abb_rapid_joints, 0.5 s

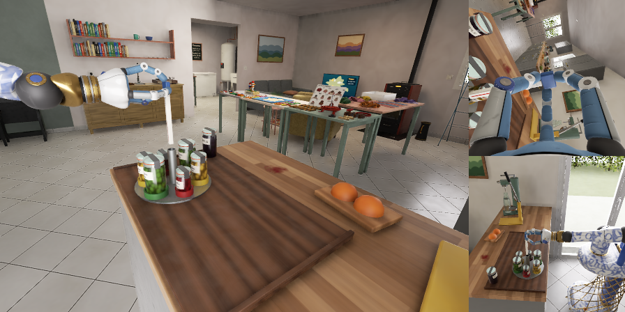R joints -99 57 -89 124 13 -27 90, 607 206 296, 100 0 -1, 1 -69 72, 25, tips 0 -20 146, 19 10 146, -17 10 146. Torso joints 570. Base. Camera 394 -412 366, 54 75 -38, 81 -58 3
MoveAbsJ [-98.7,56.8,-88.5,124.4,12.6,-27.3,90.1], vmax, fine, tool0;
g_MoveTo 25.0;
Set_thumb [0.0,-20.1,146.4];
Set_index [18.8,10.2,146.3];
Set_middle [-17.3,10.0,146.2];
Set_torso [570.2];
Set_base [0.0,0.0,0.0];

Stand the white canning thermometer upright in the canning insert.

MoveAbsJ [-97.8,59.4,-86.5,125.8,14.7,-29.8,90.5], vmax, fine, tool0;
g_MoveTo 9.5;
Set_thumb [0.0,-12.8,143.3];
Set_index [9.5,5.0,142.2];
Set_middle [-9.0,5.0,142.1];
Set_base [0.3,0.0,0.0];
